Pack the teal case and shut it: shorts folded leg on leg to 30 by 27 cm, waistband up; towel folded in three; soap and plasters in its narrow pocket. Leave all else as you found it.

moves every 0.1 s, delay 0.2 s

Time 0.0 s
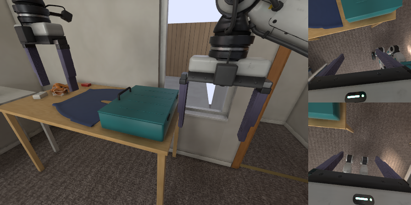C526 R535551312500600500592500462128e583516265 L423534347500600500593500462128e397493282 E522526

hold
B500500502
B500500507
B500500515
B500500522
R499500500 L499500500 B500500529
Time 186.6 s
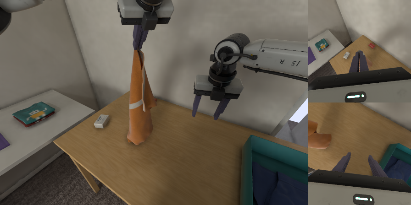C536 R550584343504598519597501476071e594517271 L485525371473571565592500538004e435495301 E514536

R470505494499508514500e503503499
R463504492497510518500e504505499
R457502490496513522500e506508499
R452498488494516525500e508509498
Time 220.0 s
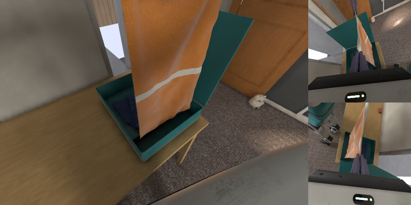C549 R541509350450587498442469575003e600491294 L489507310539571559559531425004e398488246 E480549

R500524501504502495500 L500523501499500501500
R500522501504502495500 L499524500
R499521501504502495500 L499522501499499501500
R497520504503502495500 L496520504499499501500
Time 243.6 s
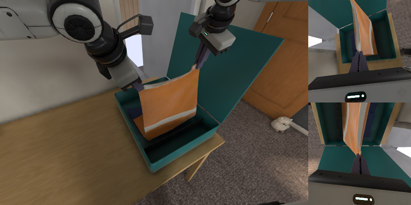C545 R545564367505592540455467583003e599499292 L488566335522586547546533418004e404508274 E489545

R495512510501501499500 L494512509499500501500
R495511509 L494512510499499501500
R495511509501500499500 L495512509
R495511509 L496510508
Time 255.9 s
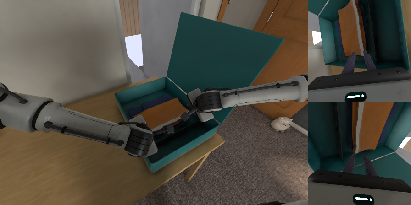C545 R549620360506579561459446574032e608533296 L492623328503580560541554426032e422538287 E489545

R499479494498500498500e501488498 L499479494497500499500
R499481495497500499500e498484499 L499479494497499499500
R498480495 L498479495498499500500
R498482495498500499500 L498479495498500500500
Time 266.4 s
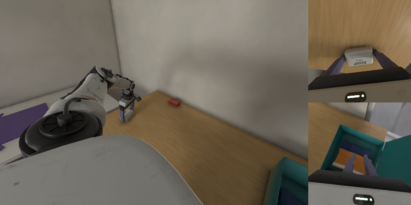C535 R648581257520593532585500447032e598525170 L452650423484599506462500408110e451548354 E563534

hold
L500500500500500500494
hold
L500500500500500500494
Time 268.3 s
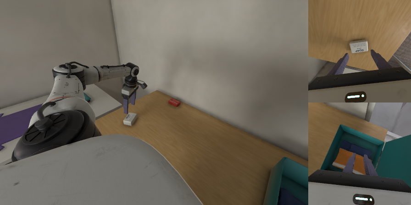C535 R648581257520593532585500447032e598525170 L462622410484599506470501405089e430543346 E563534

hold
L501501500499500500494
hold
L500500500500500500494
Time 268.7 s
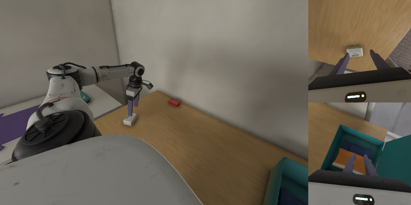C535 R648581257520593532585500447032e598525170 L468619402483599505474500403083e428543345 E563534

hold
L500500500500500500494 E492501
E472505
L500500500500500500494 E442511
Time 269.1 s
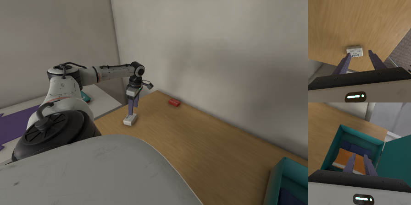C535 R648581257520593532585500447032e598525170 L468619402483598504474500403071e428543345 E563534

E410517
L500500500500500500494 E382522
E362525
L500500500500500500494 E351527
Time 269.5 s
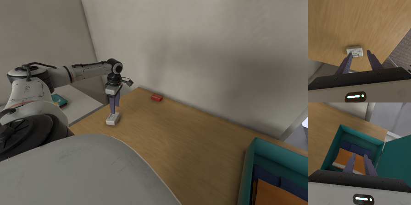C537 R638580288513593535594500466032e608524192 L433618392483598501495500400059e405542328 E551537

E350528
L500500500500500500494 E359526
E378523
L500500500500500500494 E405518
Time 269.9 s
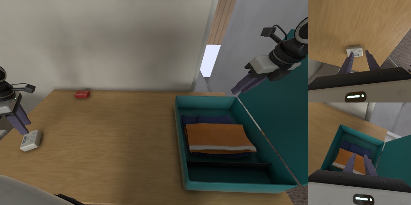C543 R576578359490593536596500528032e608521264 L349616322485598490555500416047e364539254 E515543

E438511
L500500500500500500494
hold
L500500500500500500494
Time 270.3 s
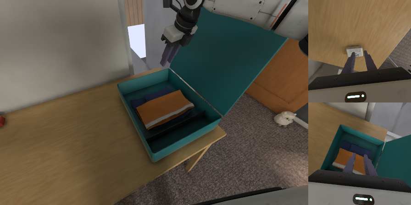C548 R510576381475593528573500568032e581519310 L323614245491598485586500450035e367538192 E488548

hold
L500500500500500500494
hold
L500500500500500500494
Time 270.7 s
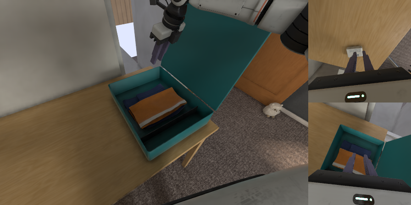C549 R503576381473593526570500571032e577519314 L322614237492598485589500454023e369537186 E486549

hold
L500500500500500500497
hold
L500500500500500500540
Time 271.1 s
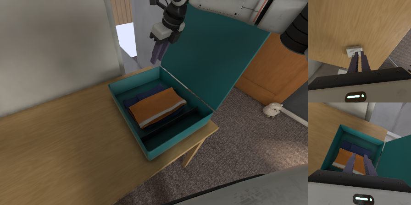C549 R503576381473593526570500571032e577519314 L322614237492598484589500454011e369537186 E486549

L498502499500500500540
L496504498500501500540
L493507498500501500540
L491509497500501500540
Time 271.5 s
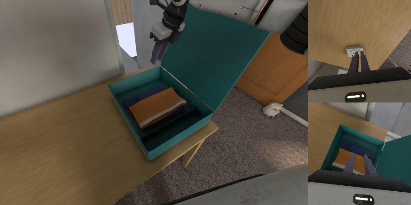C549 R503576381473593526570500571032e577519314 L322614237492598485589500454020e369537186 E486549

L490511497500501500540
L490511497500502500540
L489510497500502500540
L489510496500501500540
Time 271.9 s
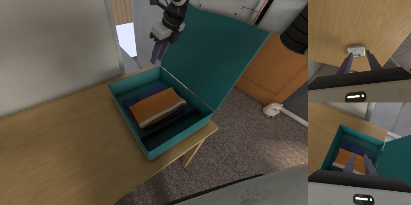C549 R503576381473593526570500571032e577519314 L318619236492598485588500452064e368537188 E486549

L490510496500501501536
L490510497501502501500
L491508497
L494506498500501500500
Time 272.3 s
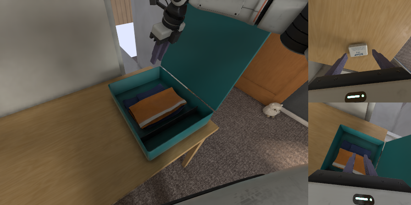C549 R503576381473593526570500571032e577519314 L313623234491598485587500450111e367537190 E486549

L496508499
L497512498
L498519497
L498524497
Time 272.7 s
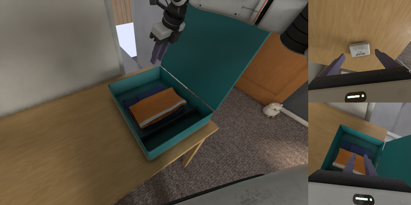C549 R503576381473593526570500571032e577519314 L310627233491599485586500449122e367537193 E486549

L498527496
L498527496
L498522496
L498516497
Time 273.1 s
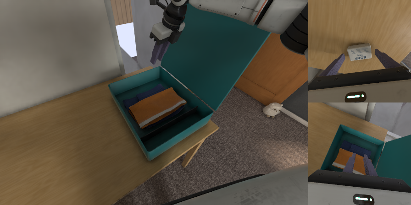C549 R503576381473593526570500571032e577519314 L310638232491598485586500449122e366537197 E486549

L499509498
hold
hold
L500500500500500500460
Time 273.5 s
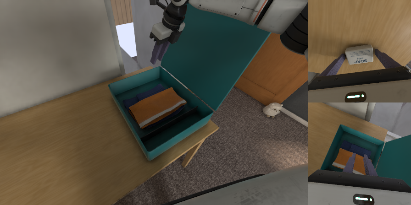C549 R503576381473593526570500571032e577519314 L309644231491598485586500449122e366539201 E486549

L500500500500500500460
L500500500500500500460
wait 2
L500500500500500500460
L500500500500500500490
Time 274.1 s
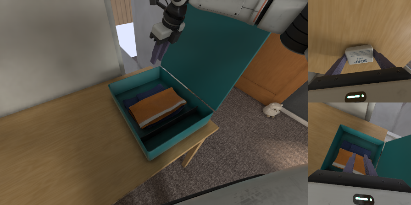C549 R503576381473593526570500571032e577519314 L309644231491598485586500449094e365539201 E486549

L500500500500500500490
L500500500500500500490
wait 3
L500496500
L500493500
L500491500
L500492501
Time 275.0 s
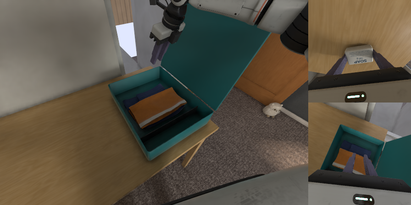C549 R503576381473593526570500571032e577519314 L309643231491599485586500449094e366539200 E486549

L500494501
hold
hold
hold
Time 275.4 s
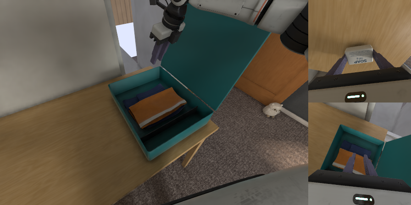C549 R503576381473593526570500571032e577519314 L309640231491598485586500449094e366538199 E486549

L509498504500498500500
L519496509500496500500
L527495513500495500500
L532494515500494500500
L535494516500493499500
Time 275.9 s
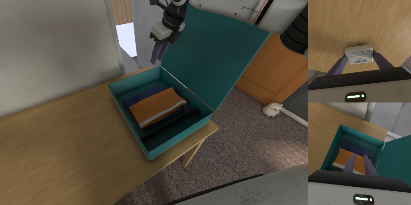C549 R503576381473593526570500571032e577519314 L313639233491598485587500451094e366538196 E486549

L535494516500493499500
L535495516500493499500
L535495516500493499500
L535496516500493499500
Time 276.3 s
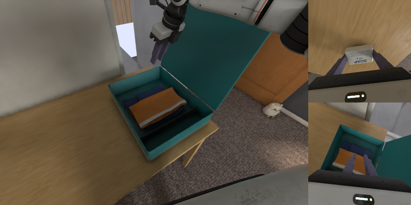C549 R503576381473593526570500571032e577519314 L328637240493598484592501460094e367537192 E486549

L535496516500493499500
L535497515500493500500
L535497516500493500500
L536497516500493499500
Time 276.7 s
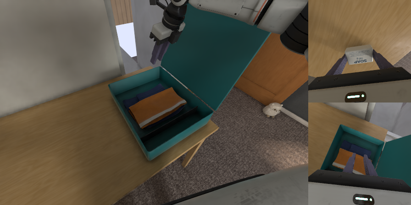C549 R503576381473593526570500571032e577519314 L343635247495598484596500471095e367537193 E486549

L536497515500494499500
L535497514500494499500
L535497515500493499500
L536497515500493499500
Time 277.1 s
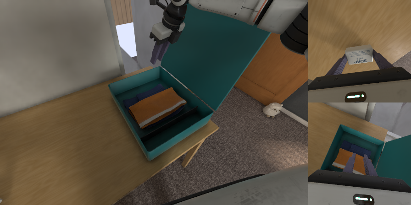C549 R503576381473593526570500571032e577519314 L359634253496599483598501481095e366537196 E486549

Re500501500 L536497514500494500500e498498519
L535497514500494500500
L535497515500493499500
L536498513500493499500
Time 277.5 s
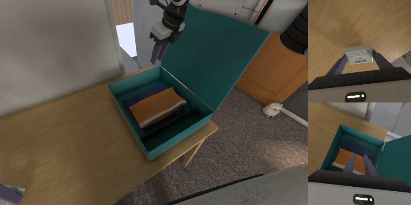C549 R503576381473593526570500571032e577519314 L375633260498598483600500491095e365537203 E486549

L536498514500494500500
L537498514500494500500
L537498514500493499500
L536498513500493499500e503499527
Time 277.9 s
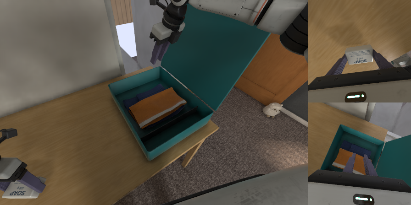C549 R503576381473593526570500571032e577519314 L391632266500598483600501501095e365537214 E486549

L536498513500494499500e505498530
L537497513501494500500e506499529
L536498513500493500500e508502530
L536499513500493499500e509503529
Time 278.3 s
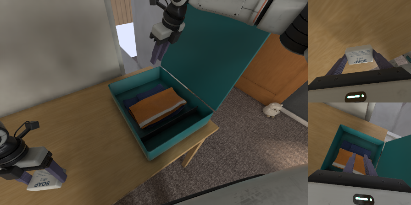C549 R503576381473593526570500571032e577519314 L407631272502598482599500512095e367537226 E486549

L537499512500494499500e510501529
L537498512501494500500e513500531
L537499513500493500500
L537499512500493499500
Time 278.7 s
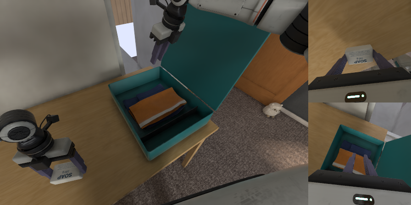C549 R503576381473593526570500571032e577519314 L424630278504598483598500522095e371538240 E486549

L535499511500494499500
L527499509501496499500
L518499506501497500500
L509500503
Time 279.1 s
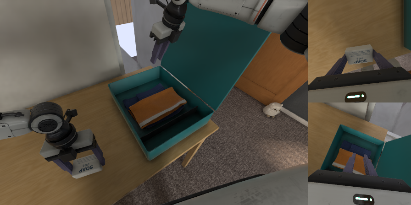C549 R503575381473593526570500571032e577519314 L440630283505598483595500532095e378539254 E486549

hold
L500499500500500499500
hold
L501498500
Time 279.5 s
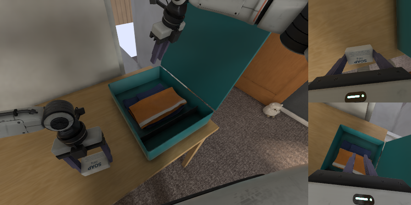C549 R503575381473593526570500571032e577519314 L445630284506599484594500534095e381539257 E486549

L505491502500499500500
L511482503500497500500
L518473505500496501500
L523469507500495500500
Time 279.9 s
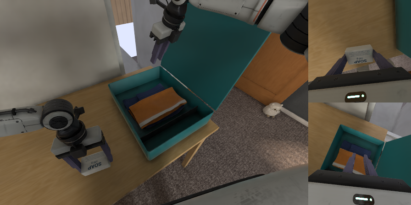C549 R503575381473593526570500571032e577519314 L446628285507599484594499535095e381539257 E486549

L525470508499494500500e514484516
L526475508499494500500
L527481510500495500500
L528487511500495499500
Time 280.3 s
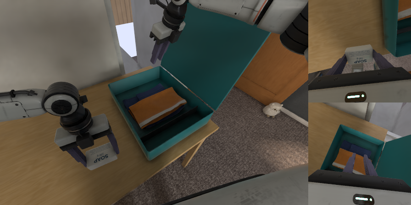C549 R503576381473593526570500571032e577519314 L455616287507599484591500542095e386534263 E486549

L529491513
L531495513500498500500
L533497515
L534497516501499500500e529497518
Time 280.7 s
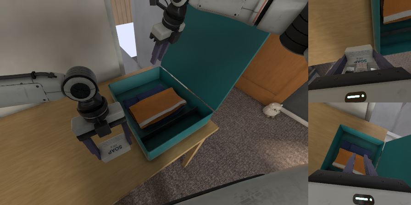C549 R503576381473593526570500571032e577520314 L468610292508598484588500548095e395532272 E486549

L535497516501498499500e532496517
L535497517
L535497517500499500500
L535498517500499500500
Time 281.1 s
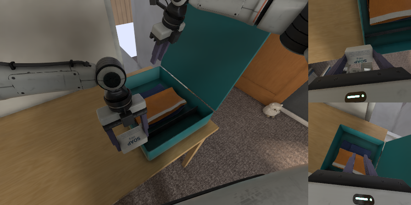C549 R503576381473593526570500571032e577519314 L483608299508598485586500550095e409530280 E486549

L534499517501498499500
L532500517
L529506517
L527512516
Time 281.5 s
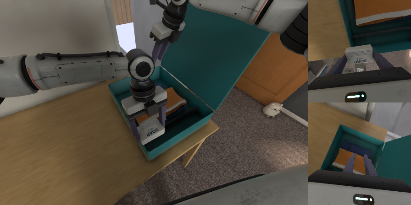C549 R503576381473593526570500571032e577519314 L499607307509598484585501552094e425532286 E486549

L520513513
L512511509
L505506504
hold
